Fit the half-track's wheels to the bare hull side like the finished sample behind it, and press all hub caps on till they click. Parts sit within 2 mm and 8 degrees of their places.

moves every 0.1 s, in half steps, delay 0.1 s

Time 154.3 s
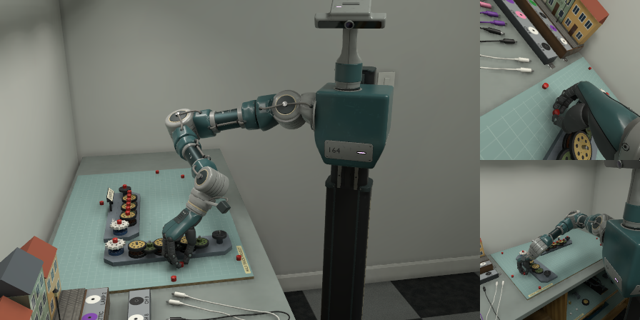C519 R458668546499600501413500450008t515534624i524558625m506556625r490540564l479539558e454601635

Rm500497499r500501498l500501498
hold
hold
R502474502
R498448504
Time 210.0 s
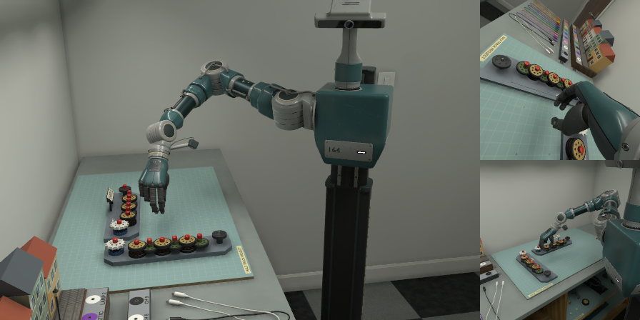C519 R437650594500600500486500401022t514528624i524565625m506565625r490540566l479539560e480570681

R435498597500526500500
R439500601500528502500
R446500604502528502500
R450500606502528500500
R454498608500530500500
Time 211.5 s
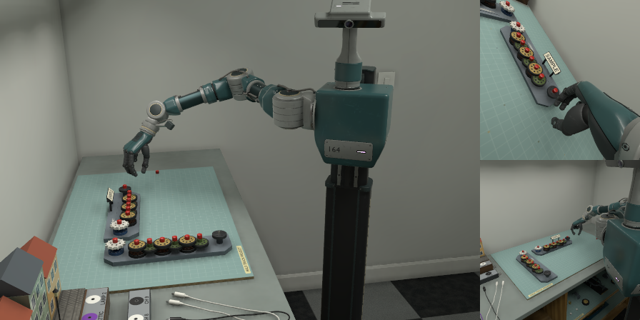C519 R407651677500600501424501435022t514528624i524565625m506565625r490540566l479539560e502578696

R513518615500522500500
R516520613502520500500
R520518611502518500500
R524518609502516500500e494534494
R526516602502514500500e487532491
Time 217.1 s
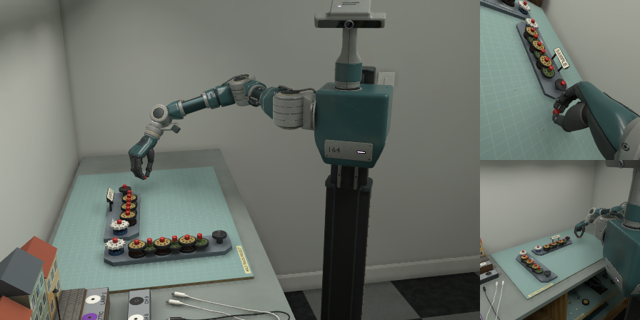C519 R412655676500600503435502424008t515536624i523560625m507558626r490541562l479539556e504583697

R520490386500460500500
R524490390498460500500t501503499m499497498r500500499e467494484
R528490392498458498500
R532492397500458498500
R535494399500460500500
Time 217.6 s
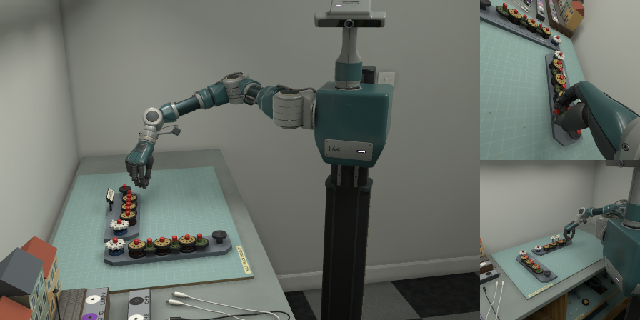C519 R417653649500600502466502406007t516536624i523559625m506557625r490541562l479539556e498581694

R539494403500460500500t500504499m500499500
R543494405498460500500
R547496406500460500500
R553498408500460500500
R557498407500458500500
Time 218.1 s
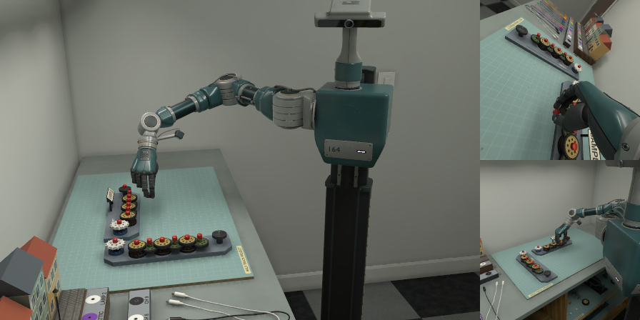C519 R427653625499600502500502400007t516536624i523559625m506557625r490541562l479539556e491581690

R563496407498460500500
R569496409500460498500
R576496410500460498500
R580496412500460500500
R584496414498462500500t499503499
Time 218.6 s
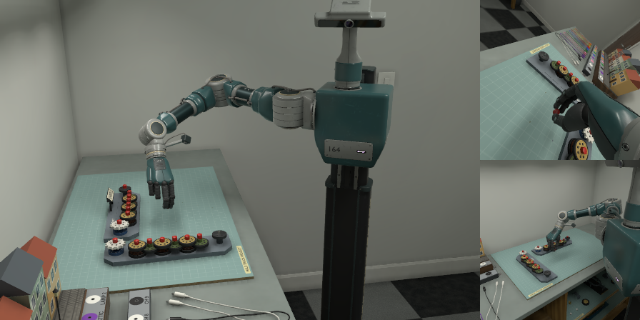C519 R444652603499600502534502406007t516536624i523559625m506557625r490541562l479539556e483581684

R588496417500464500500
R590496419500468498500
R595498423500470500500
R597498427500472500500
R594498437500476500500
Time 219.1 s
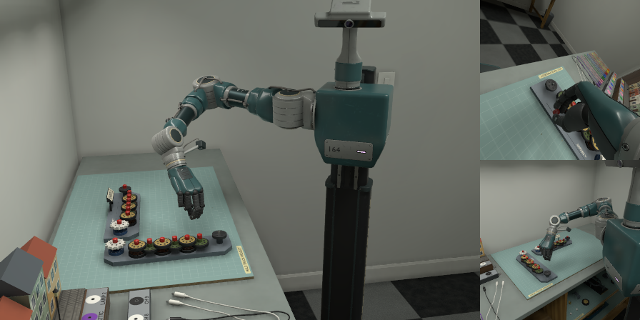C519 R465652582499600501560502420008t515536624i523559625m506558625r490541562l479539556e473581675

R584498446498480500500
R563508461498486500500
R544518475500490498500
R521518488
Re496510496
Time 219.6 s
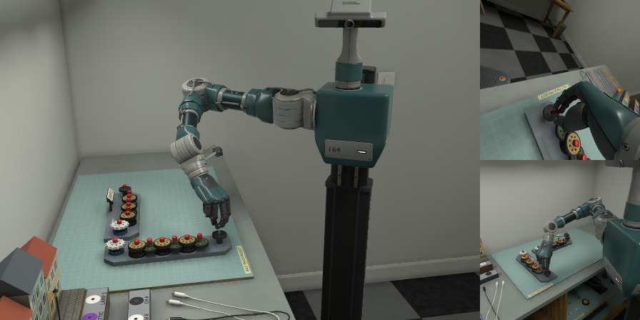C519 R482654572499600501571501429008t515536624i523559625m506558625r490541562l479539556e464581664

hold
hold
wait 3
R504500504
hold
hold
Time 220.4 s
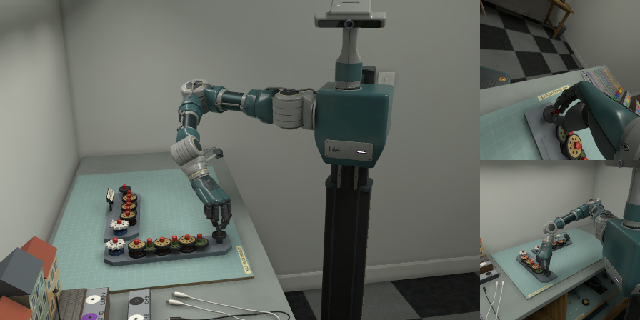C519 R482655572500600501571501429008t515536624i523559625m506558625r490541562l479539556e464583663

hold
R502502500
R502504498
R502510498
R502512500
R502510500
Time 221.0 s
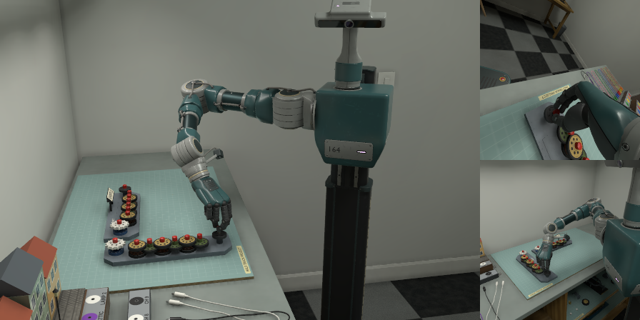C519 R482656572500600501571501429008t515536624i523559625m506558625r490541562l479539556e464582663

hold
hold
hold
R504500502t500502500i500499500m500499500
Rt500499500i500499500m500499500
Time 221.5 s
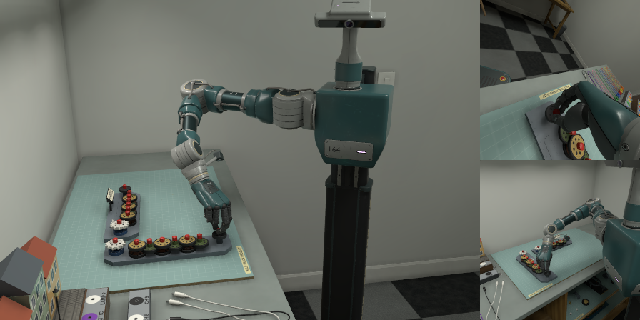C519 R482657572500600501571501429008t515536624i523559625m506558625r490541562l479539556e463582662

Ri500501500m500501500
R502498500t500498500i500502500m500502500
R502496500t500498500i500503500m500503500
Rt500497500i500503500m500503500
R502496500t500497500m500504500r500500502l500500502
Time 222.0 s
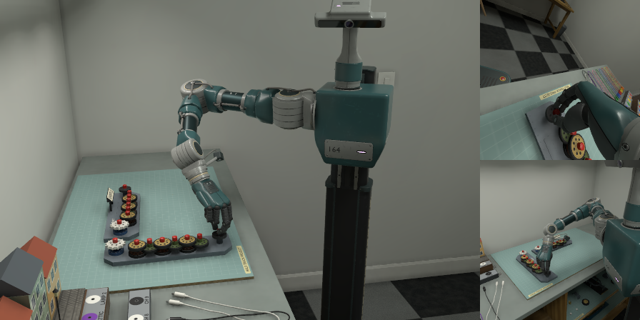C519 R482657572500600501571501429012t515533625i523561625m506560626r490541562l479539556e464582663

R502494500
R502482500r500500502
R502470500498500500500r500500502l500500502
R500468498494500494500
R496474496489500489500r500500502l501500501
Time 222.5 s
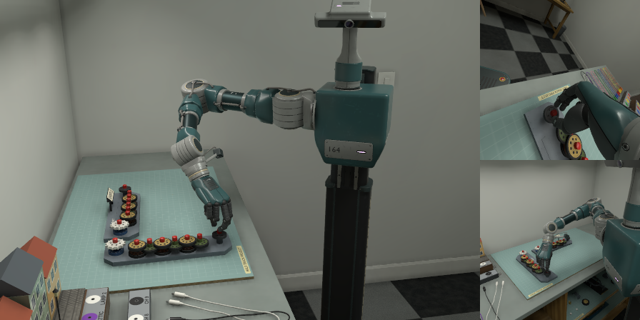C519 R482654572500600501571501429018t514531624i523563625m506564626r490541564l478539558e464582664

R494484496489500491500
hold
hold
hold
Rt505501500i501505501
Rt528514497i503526501m501512503r500499504l500500501
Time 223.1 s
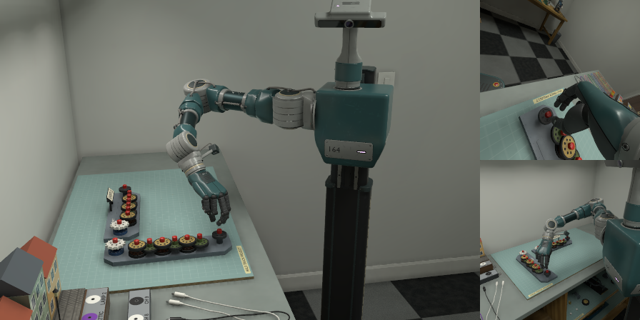C519 R481650571505600495570493429018t514531624i523563625m506564626r490541566l479539559e466583666

Rt546532484i504555491m501543503r499509534l499500516
Rt544547468i502561480m499571490r494551553l492520540
Rt518553458i500544477m498565479r493595529l483563536
Rt495543464i499523483m498542475r494586498l480576509
Rt487525480m499517485l488554488
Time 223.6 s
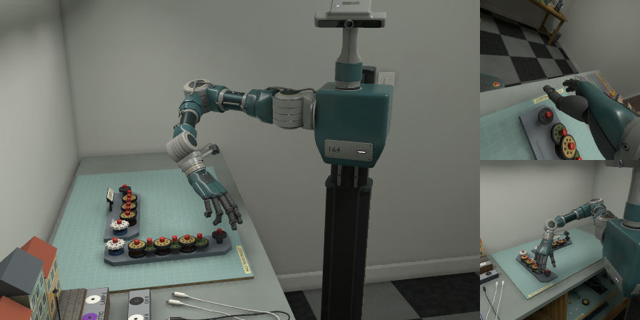C519 R481650571505600495570493429038t569579594i527631609m505634619r485593621l471563602e466583666

Rt493509493i498500501m499505495r500513491l497520489
Rt498494505i493477517m499479514r501494505l500503498
Rt495479512i490445526m499432519r502456517l502484509
Rt485465512i494424518m501403486r505414497l511441507
Rt472457502i498438505m502424457r506418458l517427478
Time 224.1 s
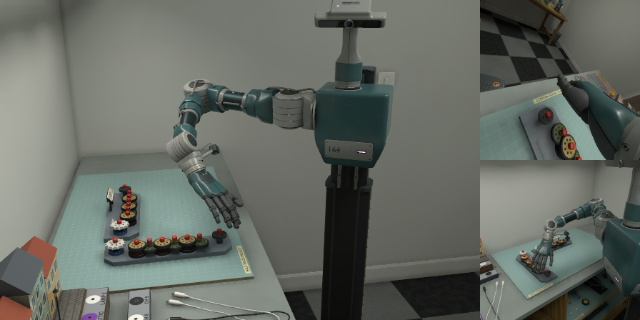C519 R481650571505600495570493429007t556594582i519613621m504619623r484622615l460612595e466583666

Rt473464494m502466457r506454447l514448462
Rt481476496i500489498l509483467
Rt491490496m501498493r500499490
Rt496497498m500500495r500500497l501499494
R504506502t498498498i501495499l500500496
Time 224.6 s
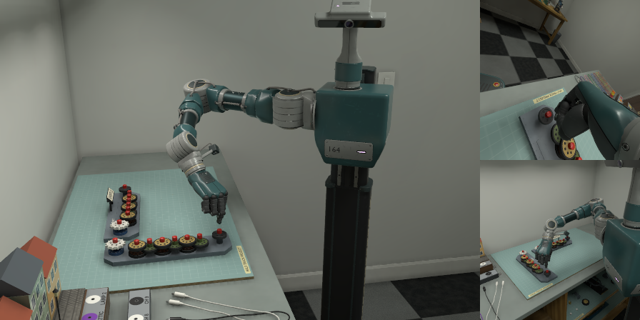C519 R481650571505600495570493429000t523546582i517553626m506543578r490540567l478538564e466583666

R504516502l500501497
R504522502i500497499
R502522500
R502522500
R500528500
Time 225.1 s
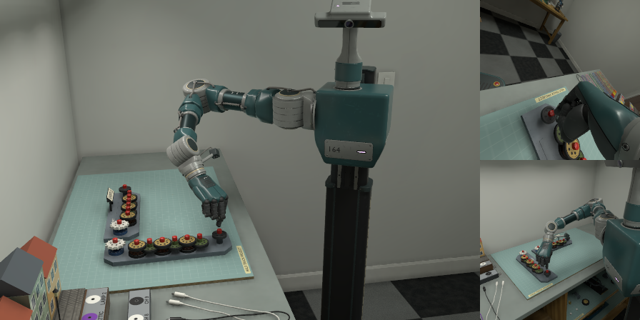C519 R481654571505600495570493429000t521544580i517548625m506543574r490540566l478539559e465583665

R500528502
R498530504
R496530506
hold
hold
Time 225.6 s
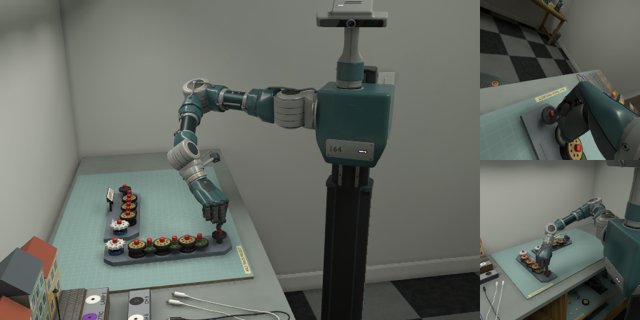C519 R482656570505600493570492430000t521544580i518545624m506543574r490540566l478539559e464582664

R496530506504500502500i499503501
Ri499504501
hold
hold
R496532506i500503501
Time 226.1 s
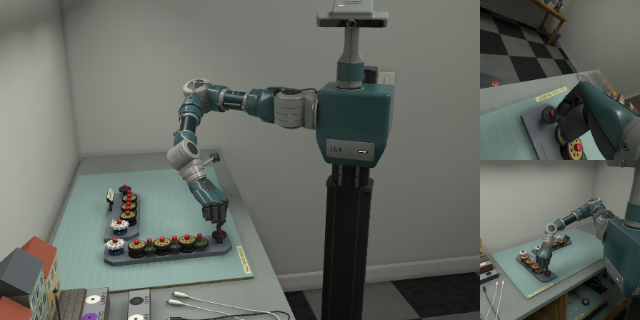C519 R482656570505600494570492429000t521544580i517546624m506543574r490540566l478539559e464583664

R496534506i499504502
hold
hold
R498518504i500503501
R498502502
R494488496502502502500
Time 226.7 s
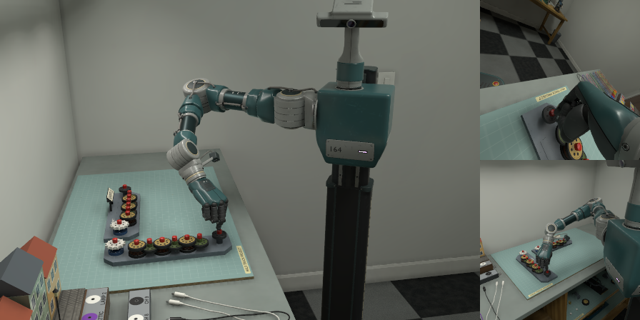C519 R481656571505600494570492429000t521544580i517548624m506543574r490540566l478539559e464583664

R485478491502504502500i499502501
R471478482500506500500i499501500
R456488475500508500500i500499500
R448498470500510500500
R450500472500510502500
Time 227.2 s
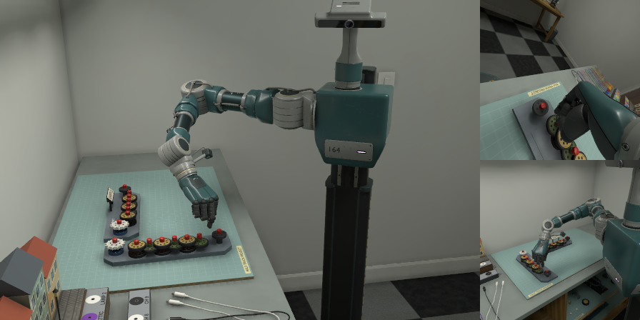C519 R474653567505600495567493426000t521544580i517549625m506543574r490540566l478539559e463583663

R466508480
R487516493i500499500
R500526502500502500500
R502530504
R502528504
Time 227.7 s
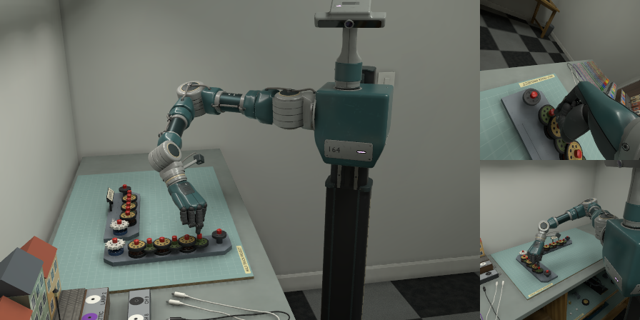C519 R468656564505600494564493423000t521544580i517546624m506543574r490540566l478539559e461583658

R500534506
R499534508
hold
R501518508
R500500506
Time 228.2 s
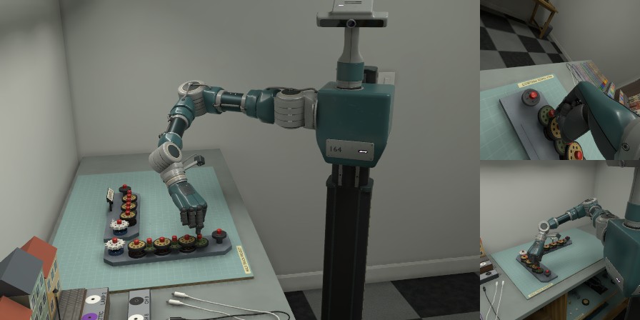C519 R468656563505600493563491423000t521544580i518545624m506543574r490540566l478539559e461583658

R498488502i499503501
R490480499i499504501
R471478492i500502501
R455488489i500501500
R463504493i500501500
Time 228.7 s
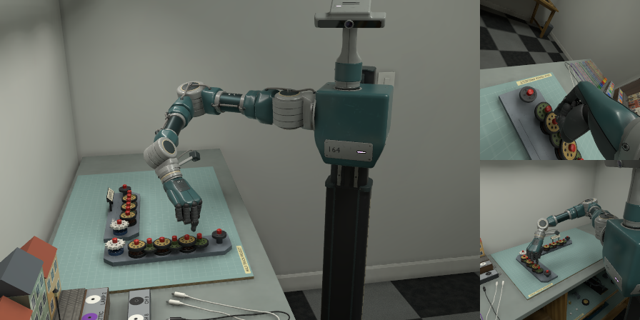C519 R463653563505600495563493423000t521544580i517548625m506543574r490540566l478539559e461583658

R484518497i500499500
R498526502
R502530502
R500530504
R498534506
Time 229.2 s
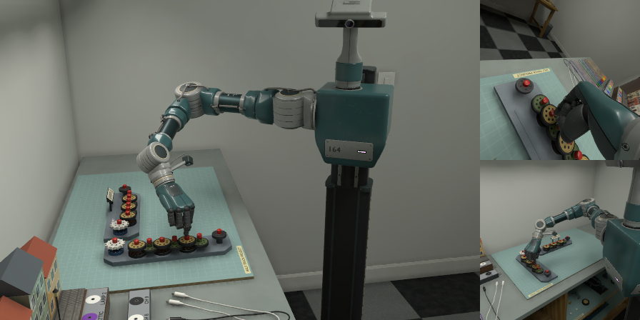C519 R460656562505600494564492423000t521544580i518546624m506543574r490540566l478539559e459583655

R497534508i499503501
hold
R499518508i499505502e502506502
R498500506i499505502e501506508
R496488502i499504501e502504504
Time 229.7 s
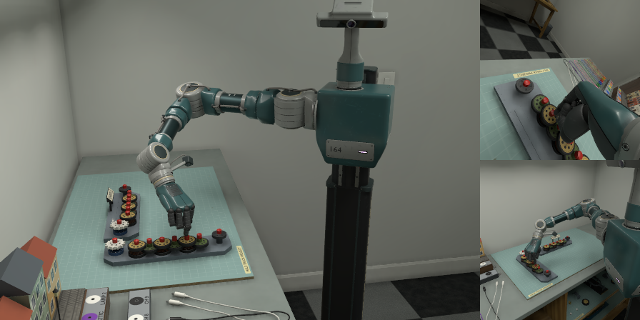C519 R459656562505600494564492423000t521544580i517547624m506543574r490540566l478539559e459584655

R490478497e500500500
R471478492i500501500e495500488
R455488491i500498500e490502479
R463504493i501497499
R484516497
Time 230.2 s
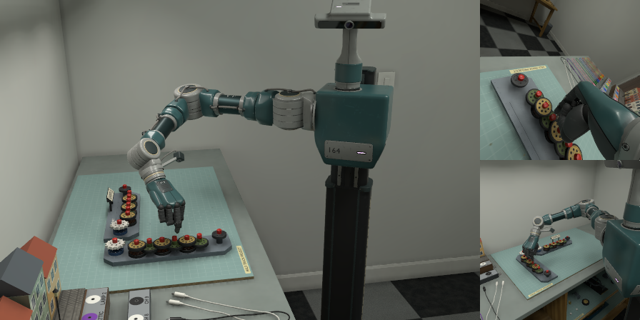C519 R452653561505600495564493423000t521544580i517549625m506543574r490540566l478539559e459584654

R500526502i500499500
R502530504i500499500
R500528504
R498532506i499502501
R497534508
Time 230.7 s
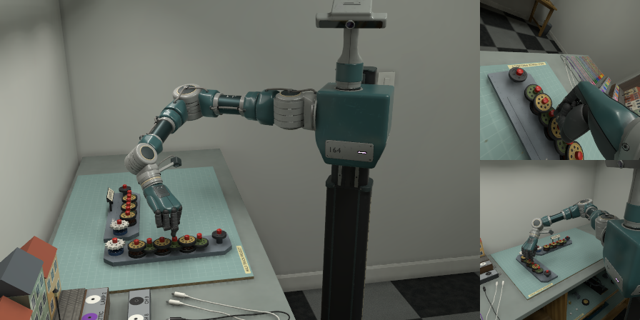C519 R451656560505600494564492423000t521544580i518544623m506543574r490540566l478539559e458585651

R497532508
R498516506
R502500502
R502484500i499504501
R504470500i499504501
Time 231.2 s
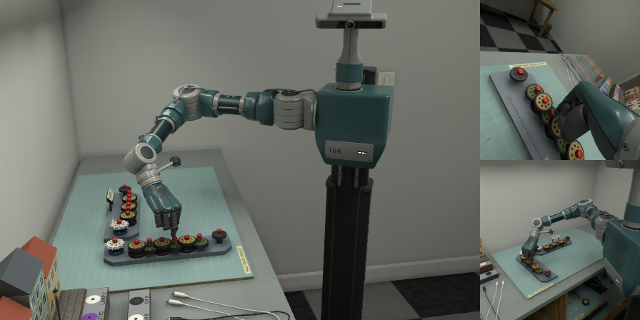C519 R451656561505600495564493423000t521544580i517546624m506543574r490540566l478539559e458585652

R506472502i499503501
Ri500502501
R504496502i500501500
hold
hold
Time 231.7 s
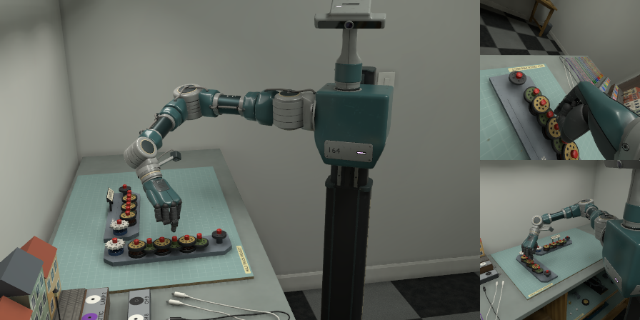C519 R451652561505600495564493423000t521544580i517548624m506543574r490540566l478539559e458584653

R536502505500510500500
R569504513500518500500
R588504520500524502500e528494556
R580504520500524502500e526496550
R553510512500516500500
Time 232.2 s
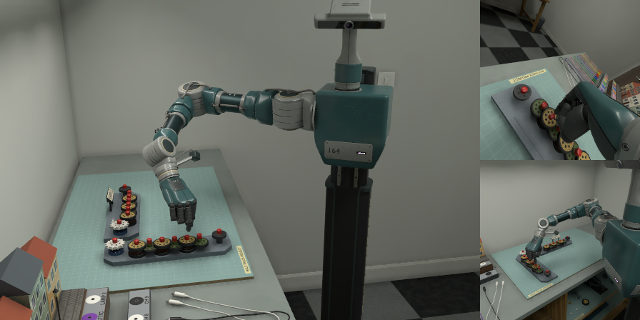C519 R463653563503600495554494416000t521544580i517548624m506543574r490540566l478539559e462583659

R522516504
R502524500
R500528502
R500526504i499503501
R498532506
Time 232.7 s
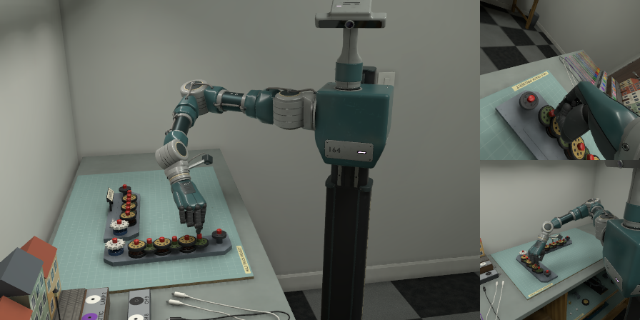C519 R468656564503600493550493413000t521544580i518546623m506543574r490540566l478539559e463583662

R498532504
R498532502
R494532504i499505502
R489532509
R489532515i499505502
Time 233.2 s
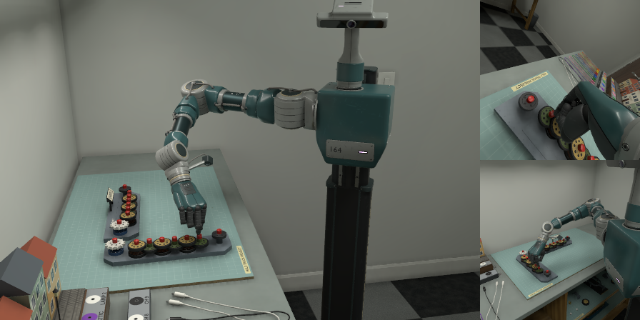C519 R468656563504600493549492413000t521544580i518544623m506543574r490540566l478539559e463583661

R493532517502500502500i499505502
R499534512
R505534508i500502500
R504534502
R500532502
